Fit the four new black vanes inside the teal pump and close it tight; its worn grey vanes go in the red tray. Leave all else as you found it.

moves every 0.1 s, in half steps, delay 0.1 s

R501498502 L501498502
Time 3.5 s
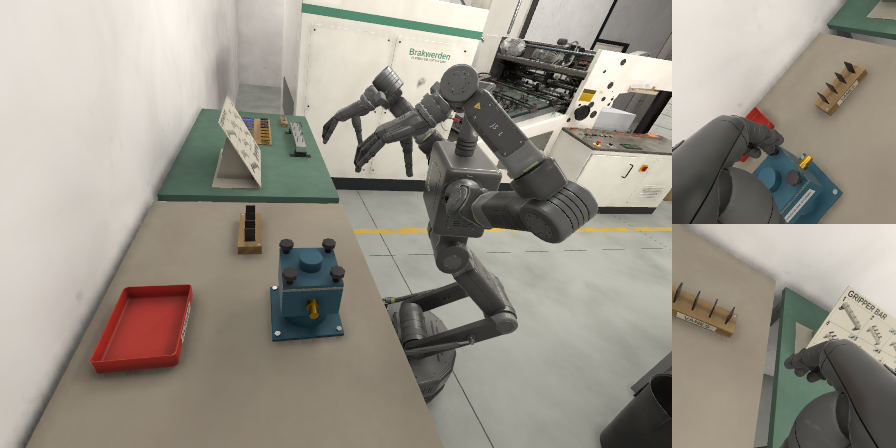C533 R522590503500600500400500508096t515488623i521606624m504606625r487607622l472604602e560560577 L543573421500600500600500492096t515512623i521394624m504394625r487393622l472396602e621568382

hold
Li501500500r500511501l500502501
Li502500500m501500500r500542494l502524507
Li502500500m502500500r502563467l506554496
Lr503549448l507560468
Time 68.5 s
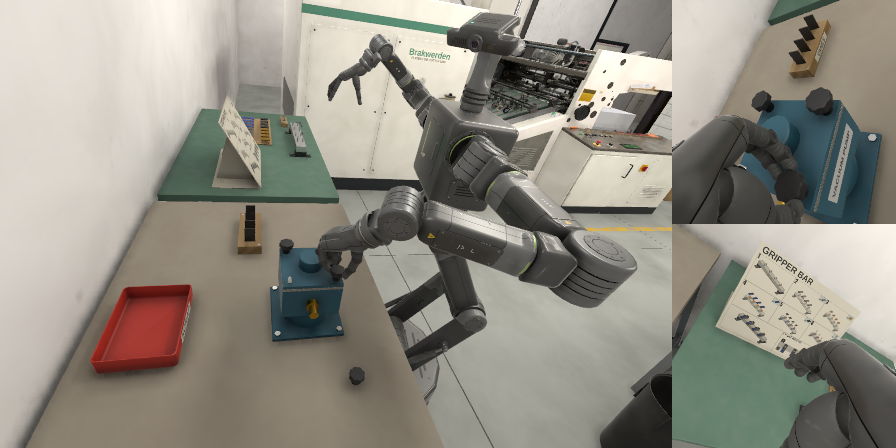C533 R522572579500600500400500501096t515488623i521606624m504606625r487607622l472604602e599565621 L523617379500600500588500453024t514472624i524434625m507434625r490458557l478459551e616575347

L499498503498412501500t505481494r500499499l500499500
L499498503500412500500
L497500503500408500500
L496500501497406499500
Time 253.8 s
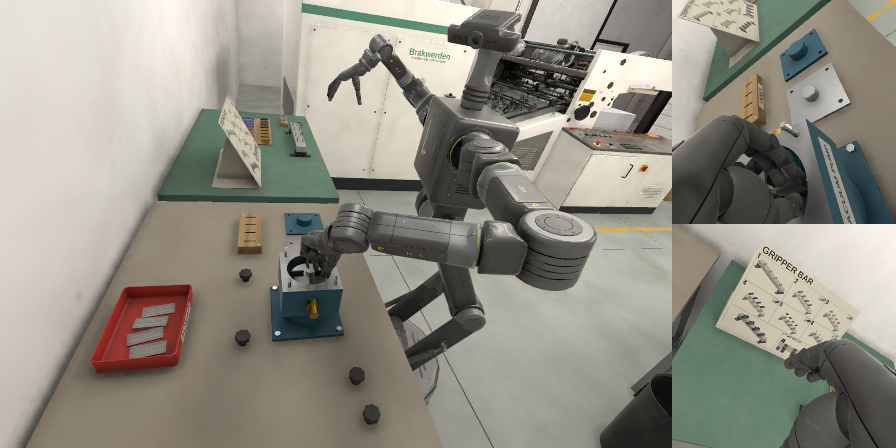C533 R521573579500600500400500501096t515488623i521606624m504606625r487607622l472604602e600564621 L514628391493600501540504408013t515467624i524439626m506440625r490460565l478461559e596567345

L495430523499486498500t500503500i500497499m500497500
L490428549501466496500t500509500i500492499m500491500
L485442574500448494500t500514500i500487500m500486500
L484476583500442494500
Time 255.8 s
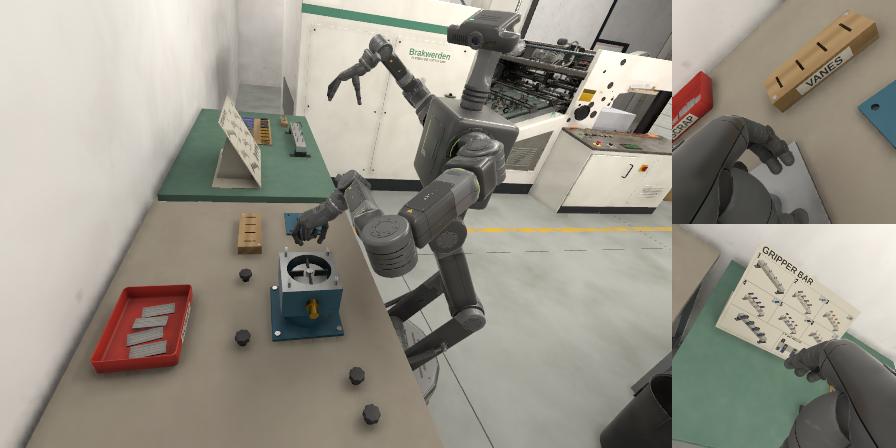C533 R521573580500600500400500501096t515488623i521606624m504606625r487607622l472604602e599564621 L505649446500600500598500520042t515482624i524425625m506425625r490460566l479461559e545594374

L500498487498500501500
L500498473496500499500
L501498456491500499500
L500500446489500499500
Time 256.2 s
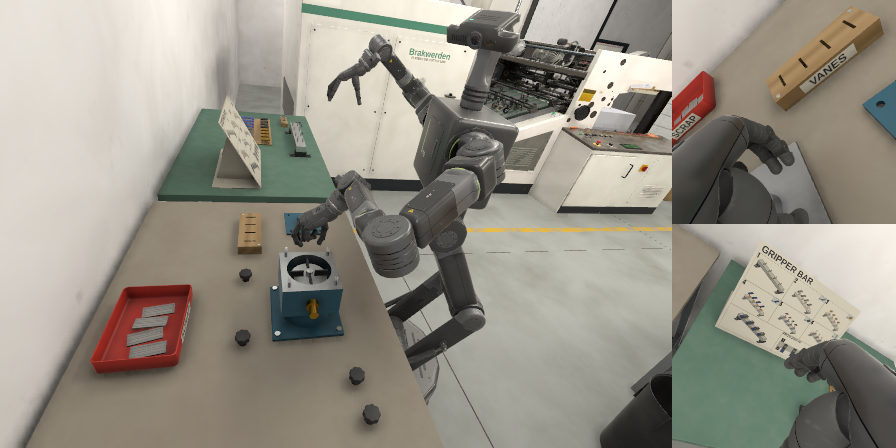C533 R521573580500600500400500501096t515488623i521606624m504606625r487607622l472604602e599564621 L505649444501600498598500520042t515482624i524425625m506425625r490460566l479461559e546593372

L500500446491500499500
L500500454491502499500
L500500466493502498500
L500500479
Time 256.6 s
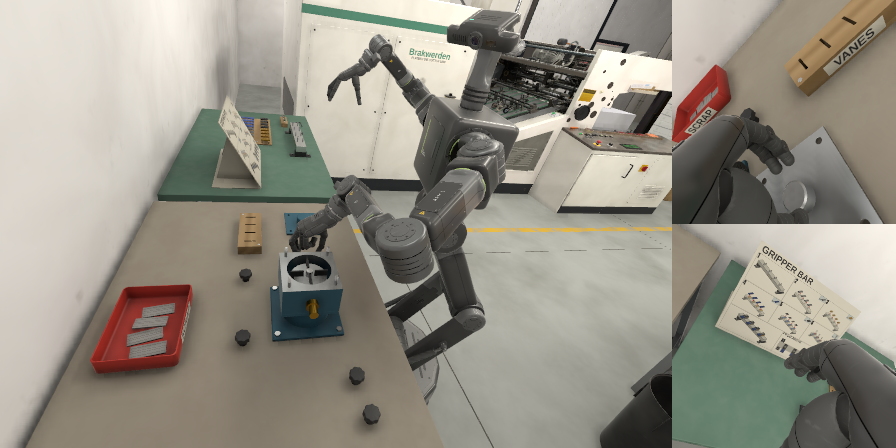C533 R521573580500600500400500501096t515488623i521606624m504606625r487607622l472604602e599564621 L505649433501600491598500519042t515482624i524425625m506425625r490460566l479461559e551591366

hold
hold
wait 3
L501500496
hold
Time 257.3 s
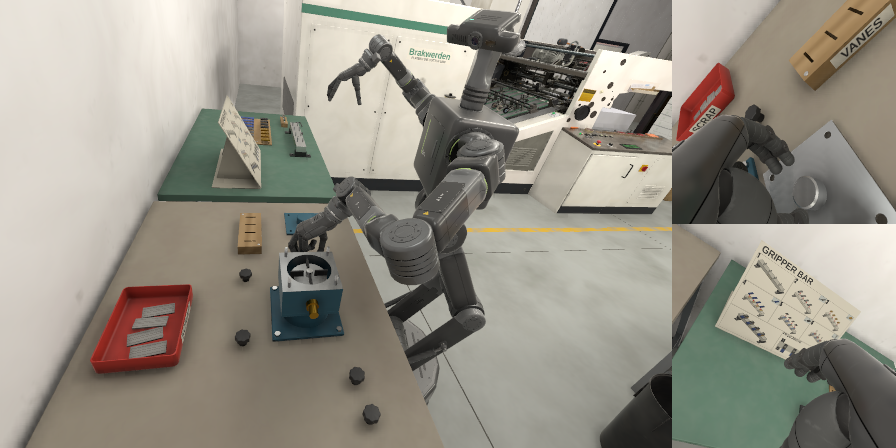C533 R521573580500600500400500501096t515488623i521606624m504606625r487607622l472604602e599564621 L505650431502599490598500519042t515482624i524425625m506425625r490460566l479461559e552590365

hold
hold
L502512499
L502526499498500501500e495504506
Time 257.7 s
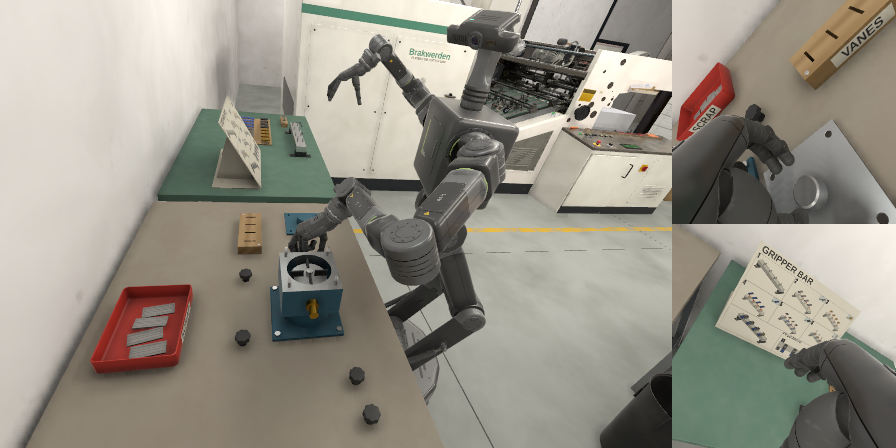C533 R521573580500600500400500501096t515488623i521606624m504606625r487607622l472604602e599564621 L505650430502599490598500519042t515482624i524425625m506425625r490460566l479461559e553590365

L499532498e496508508
L497528499
L500522500
L502514499t500497500i500503500m500502500
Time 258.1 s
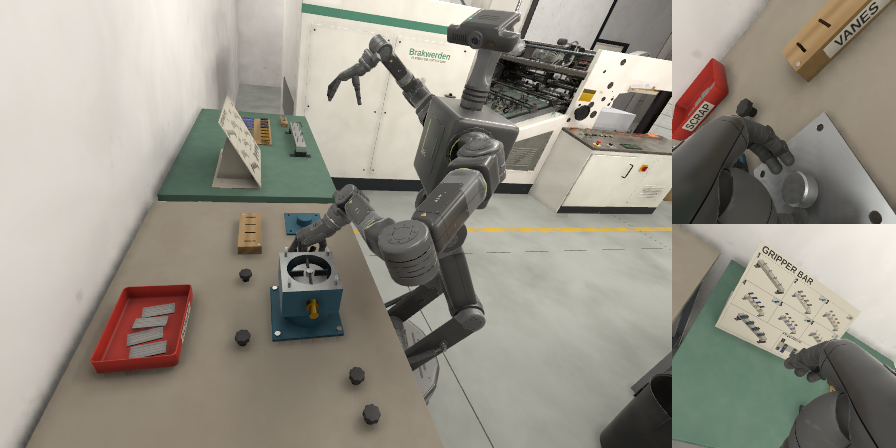C533 R521573580500600500400500501096t515488623i521606624m504606625r487607622l472604602e599564621 L505656430502599489598500519042t515482624i524425625m506425625r490460566l479461559e552592366

L502508499t500495500i500505500m500504500
Li500505500m500504500
Lt500496500i500505500m500504500
Lt500496500i500505500m500504500
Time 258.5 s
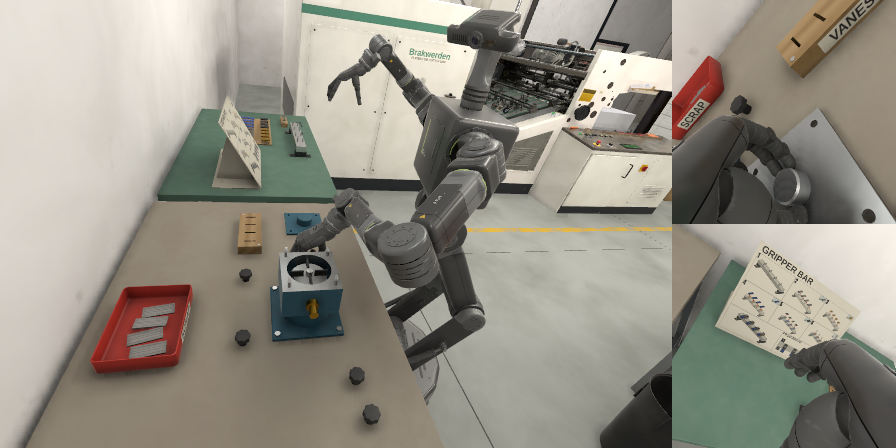C533 R521573580500600500400500501096t515488623i521606624m504606625r487607622l472604602e599564621 L505658430502599489598500519034t515478624i524429625m506429625r490460566l479461559e553593366

Li500502500m500504500
Lt500501500m500499500
Lt500494499i499504499m500502499l500500499
Lt501486497i499507498m500506498r500500497l500500497
L499496498t502481495i499510497m500509497l501500497
L499492498r500500497
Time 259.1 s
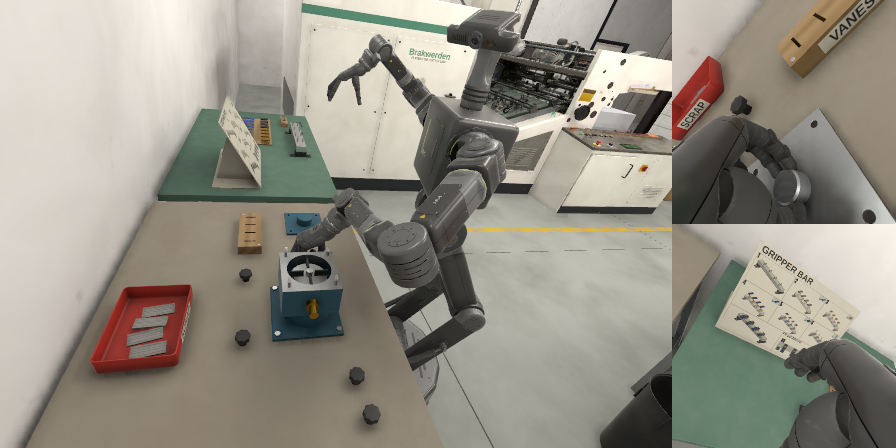C533 R521573580500600500400500501096t515488623i521606624m504606625r487607622l472604602e599564621 L505658430502599489598500519029t515475624i524432625m506432625r490460565l478461558e553593366

L499484503i498510497m499508497r500500497l501499498
L497476509l500500498
L495470518r500500497l500500498
L495468525t501482495i499510498r500500497l500500498
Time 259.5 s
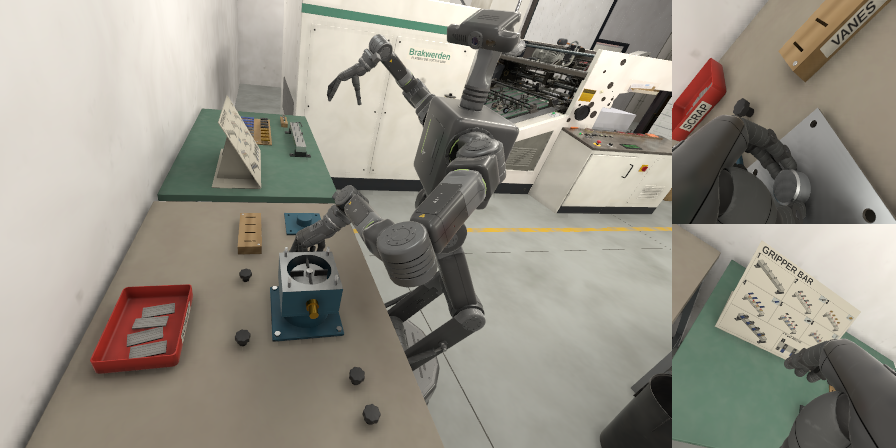C533 R521573580500600500400500501096t515488623i521606624m504606625r487607622l472604602e599564621 L505655431502599489598500519027t515474624i524432625m506432625r491460561l479460555e552592367

L496472526
L496478522r499499498l500499498
L498488513
hold
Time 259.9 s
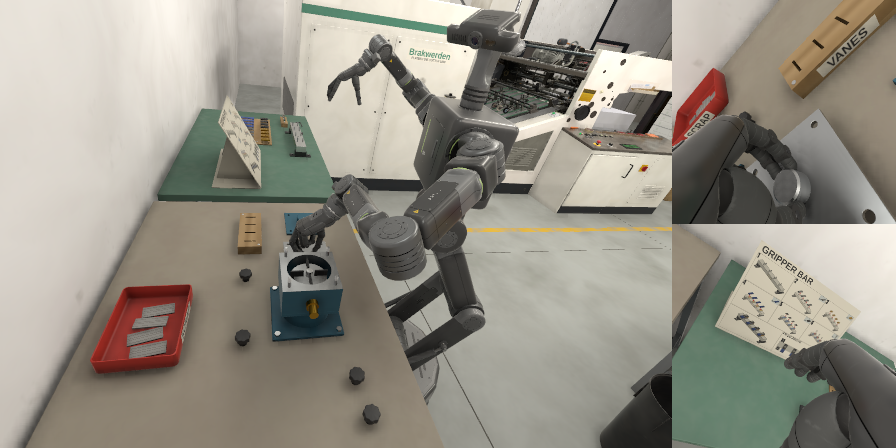C533 R521573580500600500400500501096t515488623i521606624m504606625r487607622l472604602e599564621 L504650437502599489598500519027t515474624i524432626m506432625r490460558l479460553e548592370

Lr500499499l500499499
hold
L501496497
L501486497r500498499
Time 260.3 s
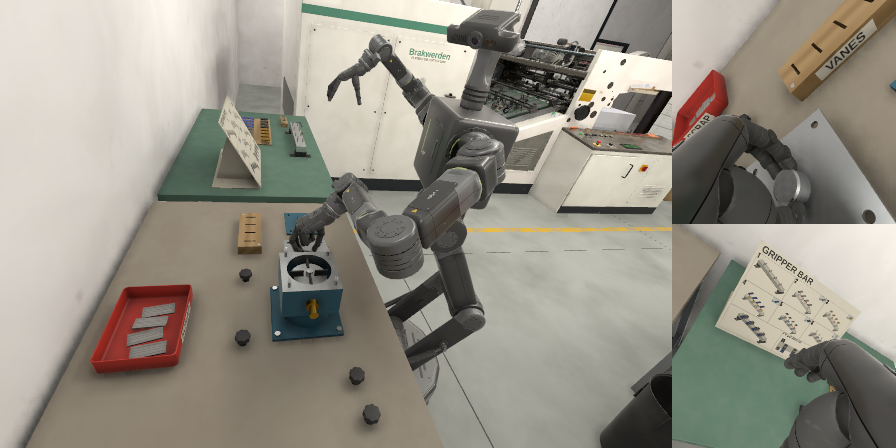C533 R521573580500600500400500501096t515488623i521606624m504606625r487607622l472604602e599564621 L503650437502599489598500519027t515474624i524432626m506432625r490459557l478458551e547592371

L499470498
L499442498e491472499
L500418500e487460498
L500402500e486452496
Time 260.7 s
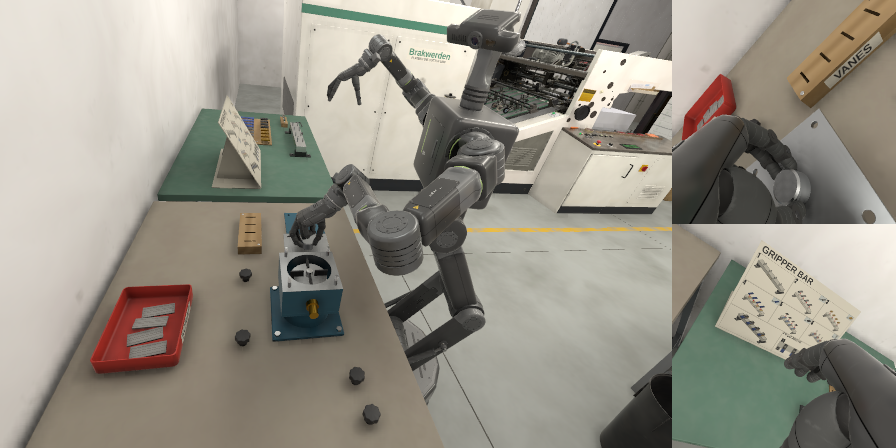C533 R521573580500600500400500501096t515488623i521606624m504606625r487607622l472604602e599564621 L503641437502599489598500519027t515474624i524432626m506432625r490457556l478458551e546589370

L501394497
L503392489499498498500
L502400474
L504418446
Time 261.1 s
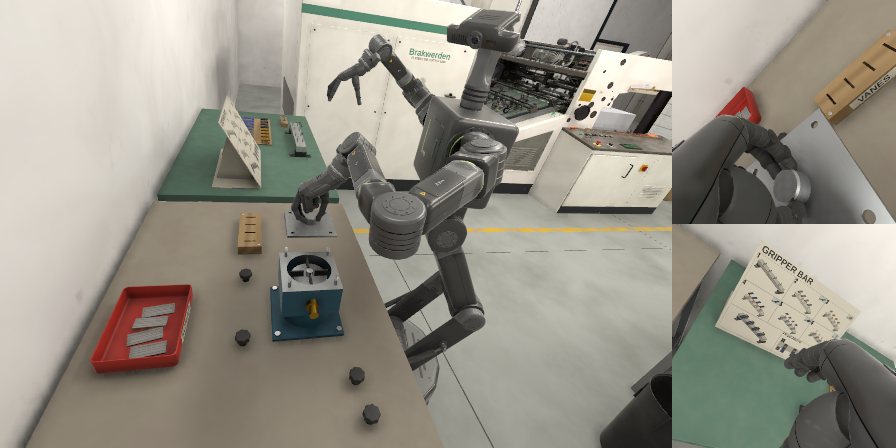C533 R521573580500600500400500501096t515488623i521606624m504606625r487607622l472604602e600564621 L503619436502599489598500520027t515474624i524432626m506432625r490457556l478458551e544579369

L508442413
L512466385
L514486372501498502500
L513496368
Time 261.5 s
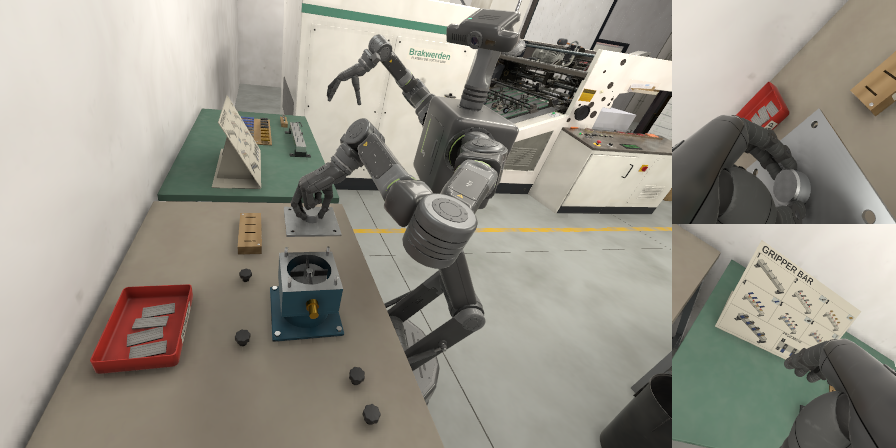C533 R521573580500600500400500501096t515488623i521606624m504606625r487607622l472604602e599564621 L505609416502599489598500520027t515474624i524432626m506432625r490457556l478458551e558572357

L512500377503498501500
L509504403
L506510433
L501518464
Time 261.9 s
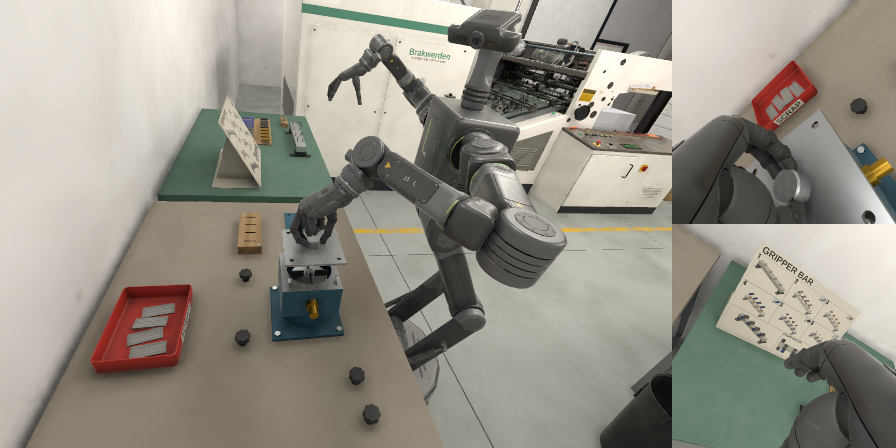C533 R522572579500600500400500501096t515488623i521606624m504606625r487607622l472604602e600564621 L508610392502600490598500521027t515474624i524432626m506432625r490457556l478458551e585568346

L498522488500498500500
L497514499
hold
L501498502
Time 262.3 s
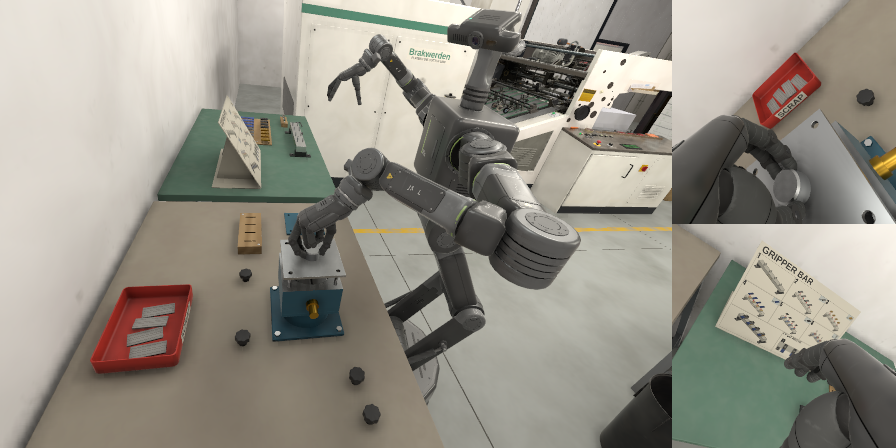C533 R521573580500600500400500501096t515488623i521606624m504606625r487607622l472604602e600564621 L508614389502600490598500522027t515474624i524432626m506432625r490457556l478458551e590567346

hold
hold
Li498511497m501507498
L498496501
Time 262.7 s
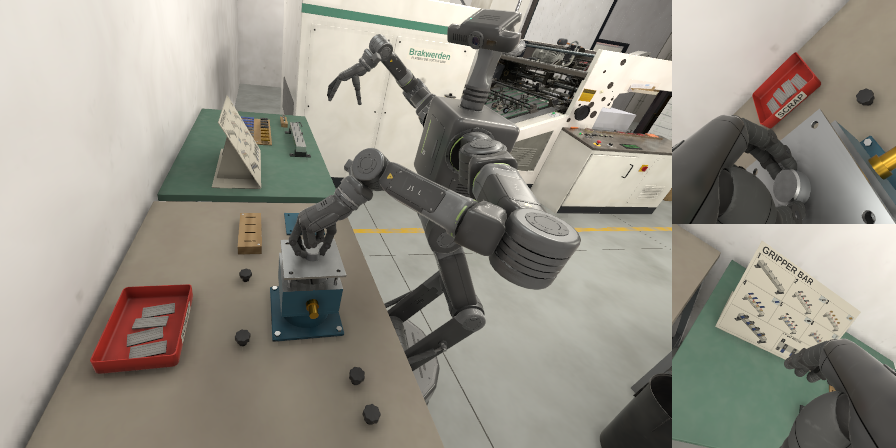C533 R521573580500600500400500501096t515488623i521606624m504606625r487607622l472604602e600564621 L508614389502600490598500522027t515474624i524432626m506432625r490457556l478458551e590567346

L497496503
hold
hold
hold
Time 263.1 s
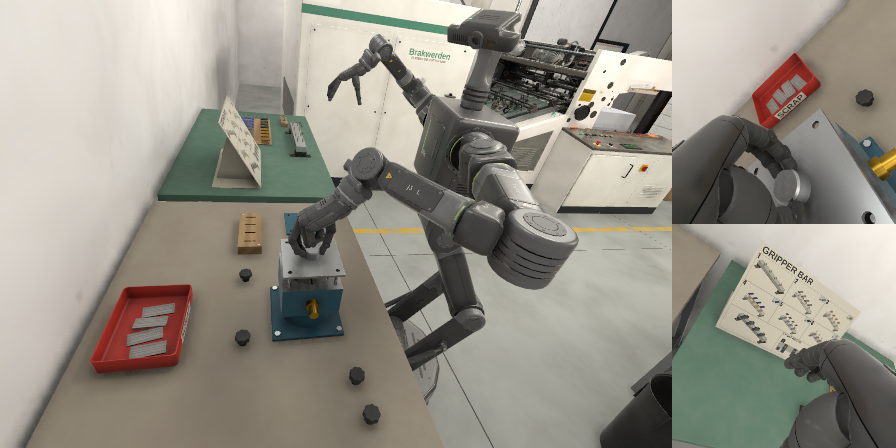C533 R521573580500600500400500501096t515488623i521606624m504606625r487607622l472604602e600564621 L508614390502600490598500522027t515474624i524432626m507432625r490457556l478458551e589568346

L500500500499498503500
L500506500497498503500
L500508500
L498508501
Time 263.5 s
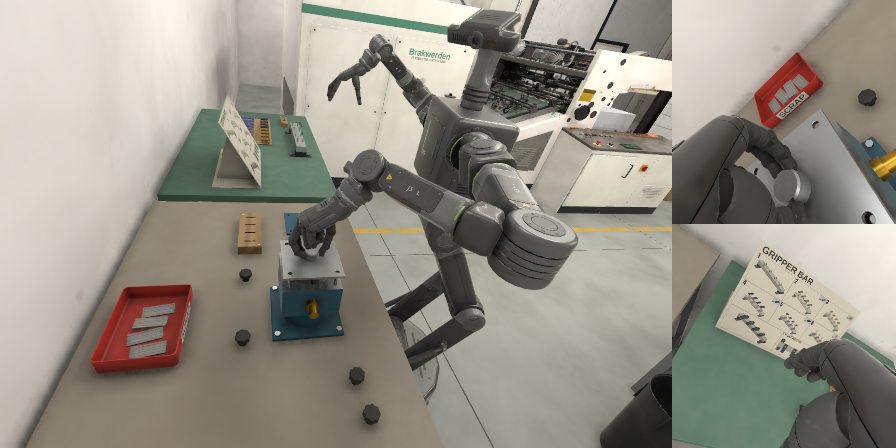C533 R521573580500600500400500501096t515488623i521606624m504606625r487607622l472604602e600564621 L508615389500599489597502523027t515474624i524432626m507432625r490457556l478458551e589568346

L500508500
L500508500
L500506500
L500506500
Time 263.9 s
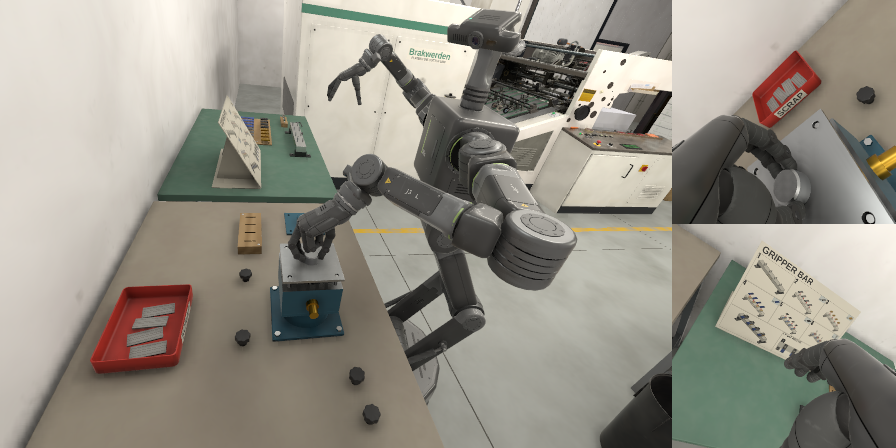C533 R521573580500600500400500501096t515488623i521606624m504606625r487607622l472604602e600564621 L507617389500599489597502523027t515474624i524432626m507432625r490457556l478458551e589568346

hold
hold
hold
L498506501
L498514501
